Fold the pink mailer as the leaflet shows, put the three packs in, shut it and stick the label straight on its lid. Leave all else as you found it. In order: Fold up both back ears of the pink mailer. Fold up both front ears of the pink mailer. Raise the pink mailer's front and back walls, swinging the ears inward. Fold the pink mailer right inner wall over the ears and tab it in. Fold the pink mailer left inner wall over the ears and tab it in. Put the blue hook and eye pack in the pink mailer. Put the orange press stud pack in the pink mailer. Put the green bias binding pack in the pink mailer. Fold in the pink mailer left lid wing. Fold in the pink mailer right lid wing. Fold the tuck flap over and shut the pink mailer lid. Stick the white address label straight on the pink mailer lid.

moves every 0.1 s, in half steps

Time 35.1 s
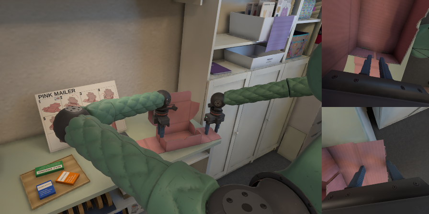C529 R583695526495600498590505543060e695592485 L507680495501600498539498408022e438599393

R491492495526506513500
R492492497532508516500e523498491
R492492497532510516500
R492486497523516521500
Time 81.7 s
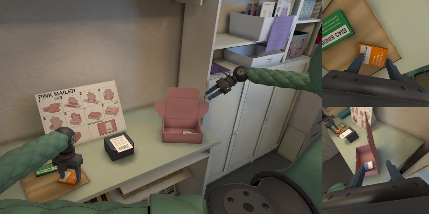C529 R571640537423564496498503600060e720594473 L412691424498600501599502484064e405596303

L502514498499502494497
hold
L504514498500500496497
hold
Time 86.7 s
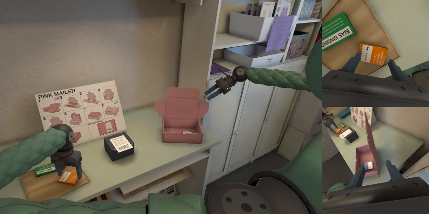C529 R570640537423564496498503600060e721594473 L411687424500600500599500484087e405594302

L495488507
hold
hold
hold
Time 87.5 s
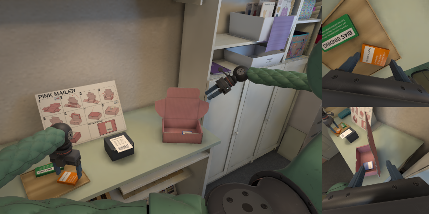C529 R571640537423564496498503600060e721594473 L410688425500600500599500486093e405594304

L500522500500498500497
L502518500
L502512498
L502504498500500502497
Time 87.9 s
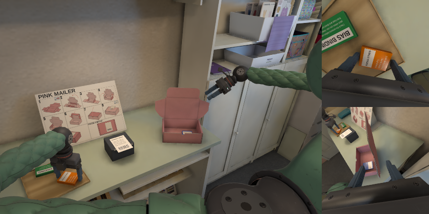C529 R571640537423564496498503600060e721594473 L409692425501600500599499487090e405596305

hold
L502496498500500500497
L500496498
L500496498502500500497
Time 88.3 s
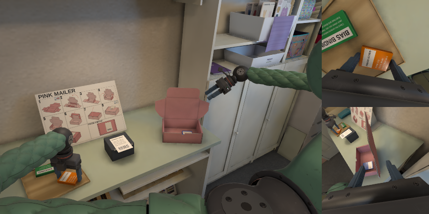C529 R571640537423564496498503600060e721594473 L409693425500600500599500487084e405596305

hold
L502498500500500500497
hold
hold
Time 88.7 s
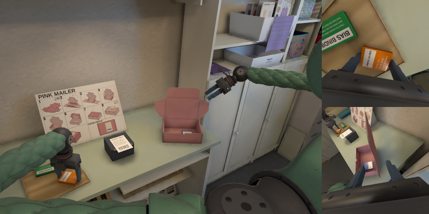C529 R571640537423564496498503600060e721594473 L409693425500600500599500487079e405596305

hold
hold
L502472498500500500496
L504446502500500500509
Re489506507 L522428516500500500497e501480522
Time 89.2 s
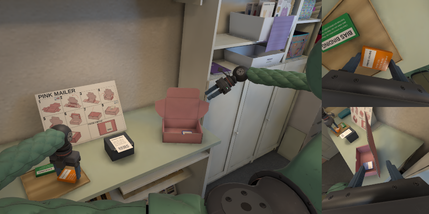C529 R570640537423564496498503600060e721594473 L409687426500600500599500487078e405595303

L544426533e499476542
L564436551500498500496
L576456560500496500509
L580464567500496500500
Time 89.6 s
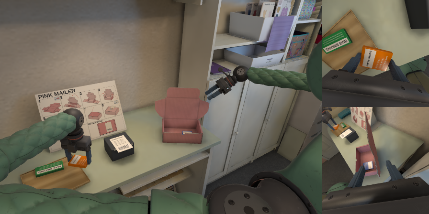C529 R571640537423564496498503600060e721594473 L422674436500600500599500488077e406591313

L582466565e509492590
L584470563500498500500e513488591
L584472561500496500500e517490595
Re487506508 L587482558500496500509e519500592
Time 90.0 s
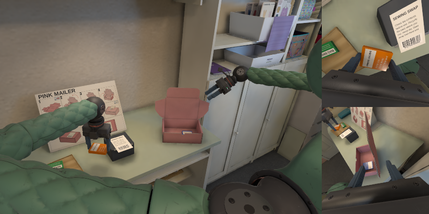C529 R571640537423564496498503600060e721595473 L440669450500600500600500491078e408588330

L591488558e523500596
Re487494510 L593494557502498500500e526498598
L591502554e529508593
L593496555502496500500e534508597
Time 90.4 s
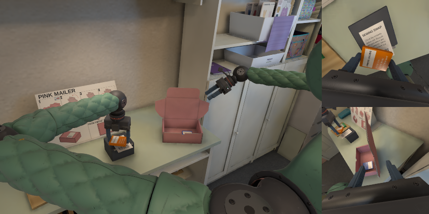C529 R571640538423564496498503600060e721593473 L460667464500600500600500493078e413587348

Re487510508 L595502551500496500509e538514596
L591498552e541506594
L593500553500498498500e545506593
L591496554502496500500
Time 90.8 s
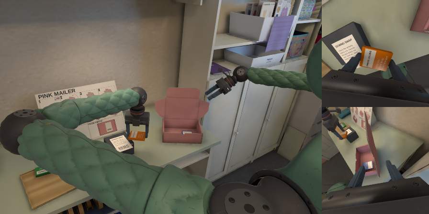C529 R571640538423564496498503600060e721594472 L481668476500600500600500495078e421587367

L593500553
L593500553500498500500e559514594
L591498552500496498500e561510587
L593498553e564510585
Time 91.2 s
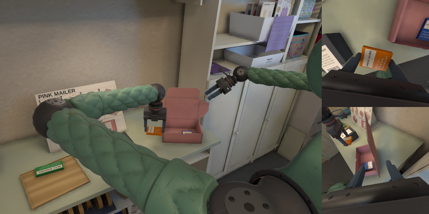C529 R571640538423564496498503600060e721593473 L502668489500600500600500498078e432588385

L593500553502498500500e571516586
L593498553502498500500e574518584
L591498552502496500500e576514578
L591498552e584514581
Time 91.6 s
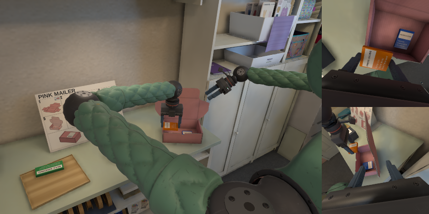C529 R571640538423564496498503600060e721594473 L523669501500600500600500500078e447589402

L589498554500498500500e585516574
L591504554502498500500e589522570
L584518546502498500500e588530566
Re487504508 L558542531e568540546
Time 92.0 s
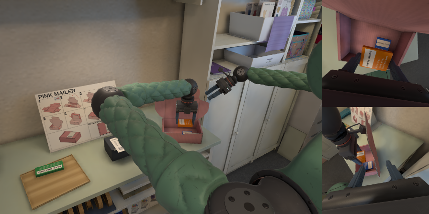C529 R571640538423564496498503600060e721594473 L543671513500600500600500502078e464592416

L530566517502498500500e550552532
L509570505e532552518
L502560498e521548510
L498542496e519538510
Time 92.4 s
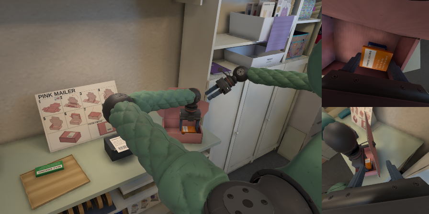C529 R571640537423564496498503600060e721593473 L547686516500600501600500503078e469600419

L500530496
L500516498
hold
L498496498500500500509
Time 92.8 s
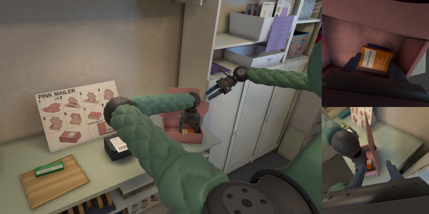C529 R571640537423564496498503600060e721593473 L547691516500600501600500502078e470603419

hold
hold
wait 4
L496496496
hold
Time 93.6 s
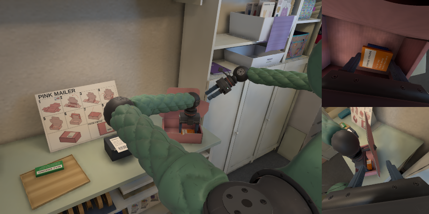C529 R571640538423564496498503600060e721593473 L546690516500600500600500502079e469603419

L498496496
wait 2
L500498496500500500510
L500498496500500500505
hold
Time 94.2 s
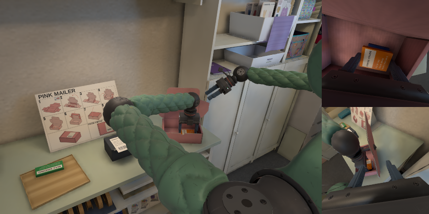C529 R571640538423564496498503600060e721593473 L546691516500600500600500502084e469603419

hold
L500492498
L500472498
L498448498
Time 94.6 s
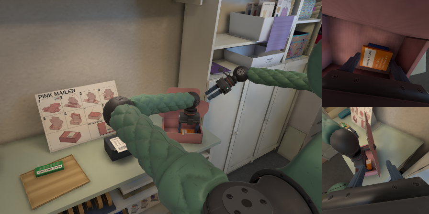C529 R571640538423564496498503600060e721593473 L546689516500600500600500502084e469602419

L493422495e498468500
L484410486500504500500e489456495
L456428471500510500500
L428458454500514500500
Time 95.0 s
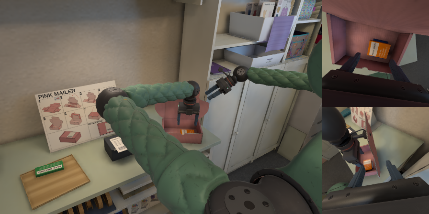C529 R571640537423564496498503600060e721593473 L542672513500600501600500499084e462592415

L413482446500516500500
L411492444498516500500e440500451
L411496444498518500500e442500449
L411494444500518500500e441504443
